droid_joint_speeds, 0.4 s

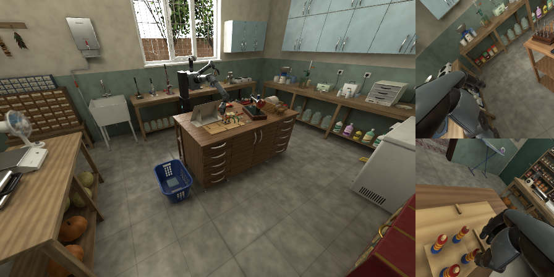R joints 4 109 -88 49 -49 51 -90, 58 -858 137, 1 0 -100, -87 -50 -1, 28, tips 17 24 124, 26 69 124, 6 69 125, -13 40 67. L joints 59 52 -29 110 54 -100 50, 618 174 410, 0 0 -100, -100 0 0, 96, tips 17 13 122, 29 -106 123, 6 -107 125, -18 -107 121. Torso joints 703. Base. Camera -999 -2328 895, 41 74 -53, 87 -50 -2

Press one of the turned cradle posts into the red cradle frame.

[-0.01, -0.04, 0.00, 0.03, -0.05, -0.05, 0.08, 0.79, 0.002, 0.012, -0.002, 0.001, -0.004, -0.001, 0.000, -0.005, -0.001, 0.000, 0.000, 0.000, 0.00, 0.00, 0.00, 0.00, 0.00, 0.00, 0.00, 0.00, 0.000, 0.000, 0.000, 0.000, 0.000, 0.000, 0.000, 0.000, 0.000, 0.000, 0.000, 0.000, 0.000, 0.000, 0.000, 0.000]
